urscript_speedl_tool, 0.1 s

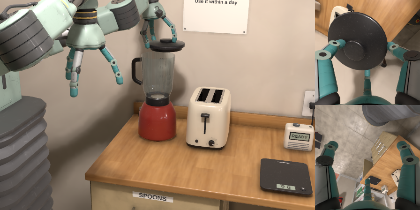R -173 312 996, 0 100 0, 24 0 97, 142, tips 0 -82 147, 71 41 147, -71 41 147. L 5 329 1591, 17 99 -1, -68 11 -72, 101, tips 0 57 147, 56 -31 146, -47 -28 147. Camera 753, 0 35 94, 100 -1 0

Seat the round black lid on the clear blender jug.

speedl(in_tool([0.000, 0.000, 0.000, 0.00, 0.00, 0.00]), a=5) # right
rq_move(0) # right
set_thumb([0.000, 0.000, 0.000]) # right
set_index([0.000, 0.000, 0.000]) # right
set_middle([0.000, 0.000, 0.000]) # right
speedl(in_tool([-0.150, -0.055, 0.039, 0.00, 0.00, 0.00]), a=5) # left
rq_move(99) # left
set_thumb([0.000, 0.000, 0.000]) # left
set_index([0.000, 0.000, 0.000]) # left
set_middle([0.000, 0.000, 0.000]) # left
